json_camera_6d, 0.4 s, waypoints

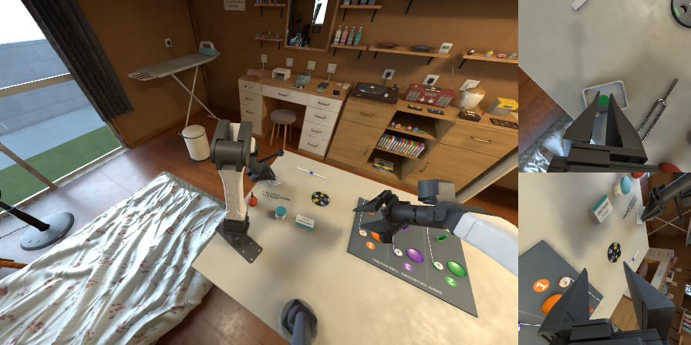R 338 153 577, -48 10 87, -45 -88 -14, 60. L 74 23 852, 46 58 67, 8 73 -68, 17. Camera 647, 0 -70 -71
{"right": {"position": [0.338, 0.153, 0.577], "rotation": [-0.758, 0.455, -0.468, -0.446, -0.884, -0.137], "gripper": 0.060}, "left": {"position": [0.074, 0.023, 0.852], "rotation": [0.882, -0.371, -0.292, 0.082, 0.729, -0.680], "gripper": 0.017}}

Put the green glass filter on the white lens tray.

{"right": {"position": [0.337, 0.153, 0.578], "rotation": [-0.757, 0.455, -0.468, -0.447, -0.884, -0.137], "gripper": 0.060}, "left": {"position": [0.074, 0.027, 0.856], "rotation": [0.880, -0.373, -0.293, 0.081, 0.728, -0.681], "gripper": 0.016}}
